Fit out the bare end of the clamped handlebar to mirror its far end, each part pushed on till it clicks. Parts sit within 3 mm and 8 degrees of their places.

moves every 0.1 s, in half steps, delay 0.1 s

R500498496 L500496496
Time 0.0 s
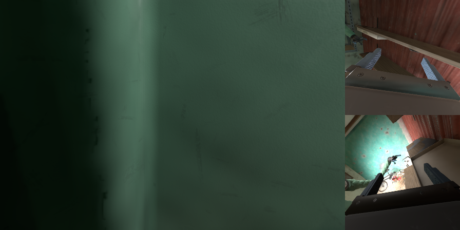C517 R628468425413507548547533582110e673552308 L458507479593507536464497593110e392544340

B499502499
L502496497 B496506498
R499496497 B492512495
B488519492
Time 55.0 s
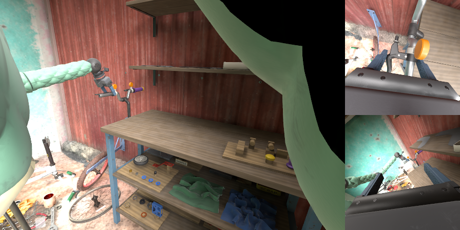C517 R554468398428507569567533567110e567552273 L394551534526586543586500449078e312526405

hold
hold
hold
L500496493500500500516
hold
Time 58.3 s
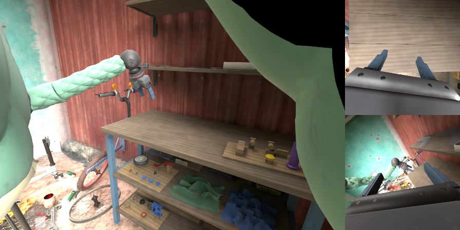C517 R553468398428507569567533567110e567552273 L470543469531587539574503433067e340541411

L591524444498506499500
L590522445498506499500
L591520444498506499500
L591518444498508499500
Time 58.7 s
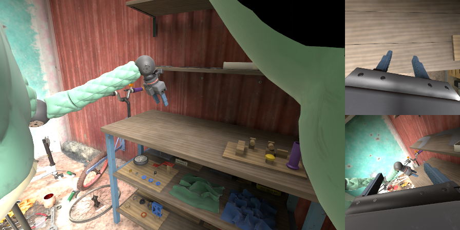C517 R553468398428507569567533567110e567552273 L493549456534587536571502429054e361551410

L591518444501508498500
L592518442501506498500
L590516443498506499500
L591514441498508499500
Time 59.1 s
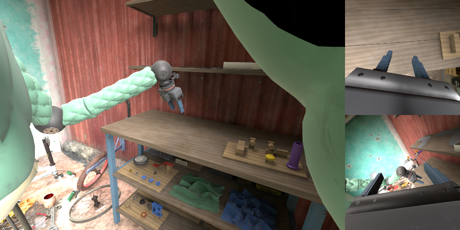C517 R554468398428507569567533567110e567552273 L513554444537587534567501426054e379557408

L591514441498508499500
L590512443500506500500
L591510441501506498500
L590508443499508497500
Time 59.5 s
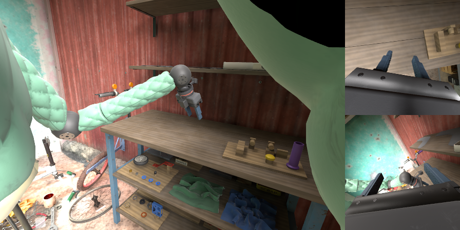C517 R554468398428507569567533567110e567552273 L533557432538587532563501423054e397560404

L592508439498508499500
L592508439500508500500
L588506442500506500500
L589506440500506500500
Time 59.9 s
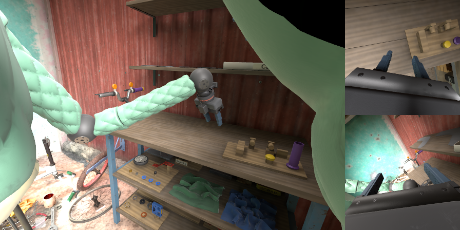C517 R554468398428507569567533567110e567552273 L554560419540587529559500419054e416561399

L588504442501508498500
L589504440499508497500
L585502442498506499500
L585504440500506500500e583482476
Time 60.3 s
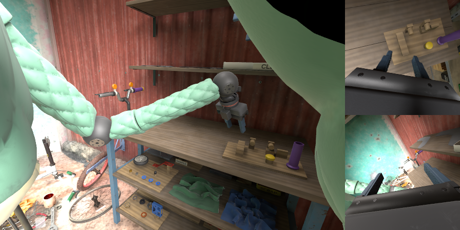C517 R554468397428507569567533567110e567552273 L573561406542587527555500416054e433560392

L587502439501508498500
L588502442501508498500
L585502442500506500500
L584502441500506500500
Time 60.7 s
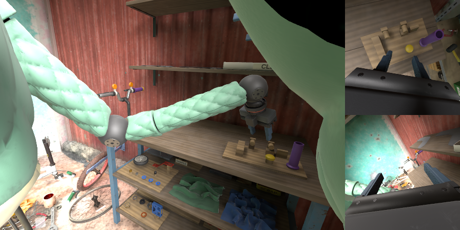C517 R554468397428507569567533567110e567552273 L591563395543587525551500414054e446557388

L573502447500506500500
L560502457
L543502468501504498500
L527498479
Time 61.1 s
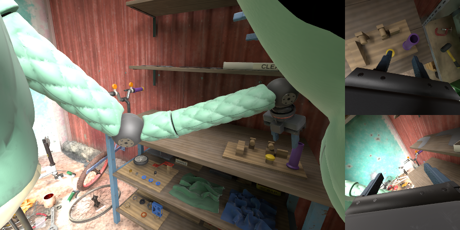C517 R554468397428507569567533567110e567552273 L606564384543587524548500412054e460553380

L514496490
L503498495
L499498497
hold
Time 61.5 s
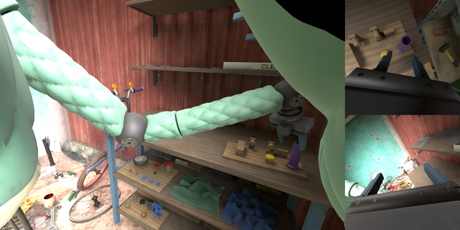C517 R554468397428507569567533567110e567552273 L610565382544587524547500412054e464551378

hold
hold
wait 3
L494496501
L493496503
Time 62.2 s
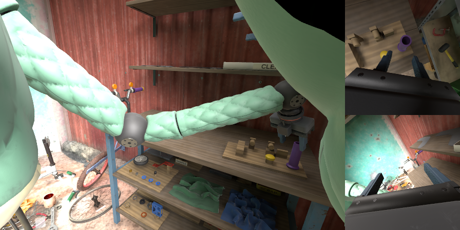C517 R554468397428507569567533567110e567552273 L610565382544587524547500412054e464551378

hold
hold
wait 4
L499500502
L502504501
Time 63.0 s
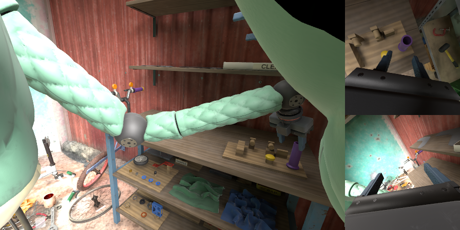C517 R554468397428507569567533567110e567552273 L609565383544587524547500412054e464551378

L507512500
L513522501498502499500e515488498
L521532508
L528536515
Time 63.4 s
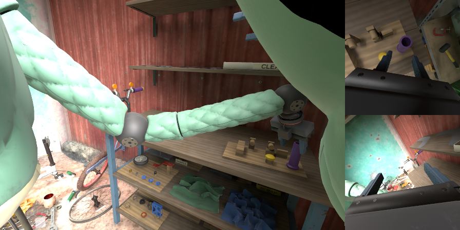C517 R554468397428507569567533567110e567552273 L613570384544587523546500411054e465550377

L528536515
L525532513501502498500
L518524509
L512518507
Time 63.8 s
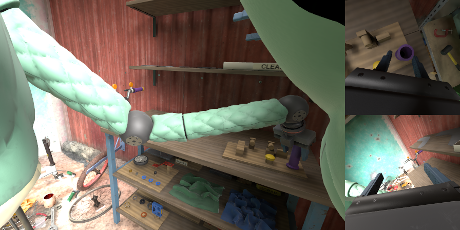C517 R554468397428507569567533567110e567552273 L619578386545586523545500411054e469549375

L507510504
L503504502
hold
hold
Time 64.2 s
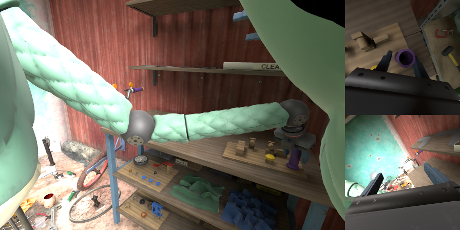C517 R554468397428507569567533567110e567552273 L621580387545586523545500411054e470548375

L496496500500500500460
L496496500500500500460
L498496499500500500460
L498496499500500500462
hold
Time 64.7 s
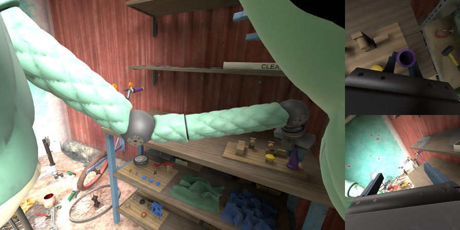C517 R554468397428507569567533567110e567552273 L621580387545586523545500411030e470548375

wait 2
L497492501
L497484501
L497472501
L498462499
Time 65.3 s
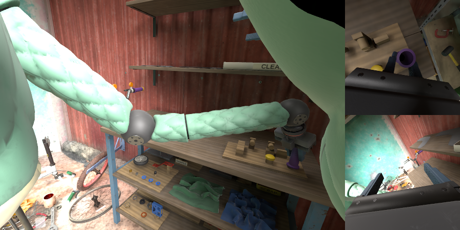C517 R554468397428507569567533567110e567552273 L620578387545587523545500411030e470547375

L498458499
L497460498
L496472500
L497482501
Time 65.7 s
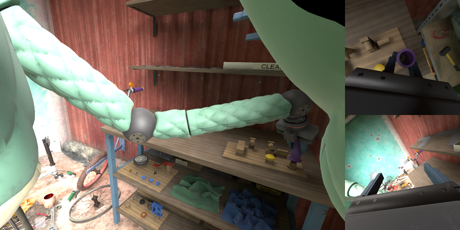C517 R554468397428507569567533567110e567552273 L621571387545586523545500411030e471546376

hold
hold
hold
L493494500
